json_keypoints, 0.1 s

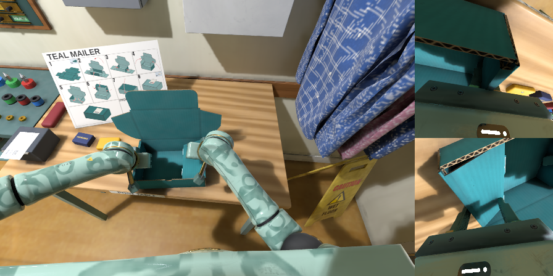R 456 13 865, 43 25 -87, 2 96 29, 61. L 456 223 823, 41 0 -91, 1 100 0, 9. Base. Camera 109 -3 1456, 58 -3 -82, -5 -100 0
{"right": {"points": [404.2, -17.3, 969.2, 455.1, -25.8, 853.5, 457.0, 52.0, 877.1]}, "left": {"points": [406.7, 222.6, 932.0, 456.0, 237.3, 822.6, 455.8, 208.2, 822.5]}, "base": [0.0, 0.0, 0.000]}

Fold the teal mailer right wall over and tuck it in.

{"right": {"points": [406.2, -0.9, 958.0, 456.4, -22.5, 845.4, 458.1, 48.2, 855.2]}, "left": {"points": [405.1, 221.5, 927.6, 456.9, 231.5, 819.4, 456.8, 211.5, 819.3]}, "base": [0.1, 0.1, 0.000]}
